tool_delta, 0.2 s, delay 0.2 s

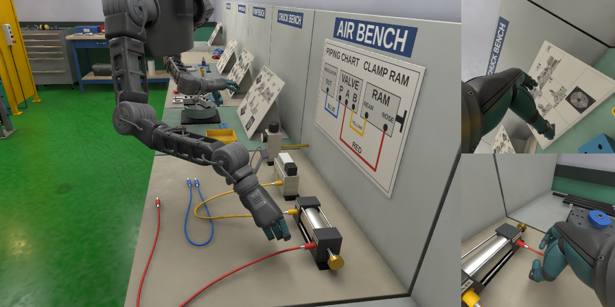R 130 521 628, 42 89 16, 32 2 -95, 16, tips 17 25 106, 17 69 108, 7 44 73, -10 40 65. L -8 423 1473, 47 71 52, -82 57 -4, 96, tips 15 12 123, 21 -106 124, 4 -106 125, -13 -107 122. Base. Camera 1445, 0 44 90, 100 -1 0

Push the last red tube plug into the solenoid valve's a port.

R457444472515503468499t500500500i500500500m500499501r500500500 L500500500500500500500 B500500500
